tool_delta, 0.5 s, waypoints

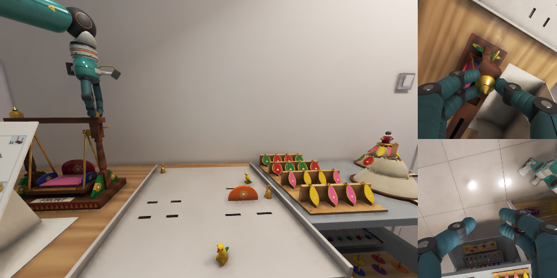R 466 -41 -207, 0 100 2, -100 0 9, 29, tips 0 -24 145, 12 23 146, -12 23 147. L -353 4 435, 0 100 0, 48 0 -88, 16, tips 0 16 144, 12 -17 146, -12 -16 146. Base. Head 46 11. Camera 287, 0 20 98, 100 0 0

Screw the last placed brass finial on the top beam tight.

R500500500500500500501t500500500i500500500m500500500 L501500500500500513485t500482492i500515494m500514495 B500500500 E499500
